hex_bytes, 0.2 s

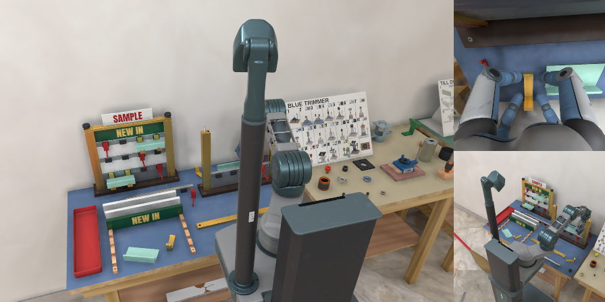R 124 1061 1520, -3 100 9, -87 -7 48, 47, tips 0 -33 157, 32 0 157, 0 33 157, -33 0 158. Base. Camera 1096, 1 55 83, 100 -2 0

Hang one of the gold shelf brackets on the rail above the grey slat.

8017EE88A8058087FDB4B800800800800800800800800800800800800800800800
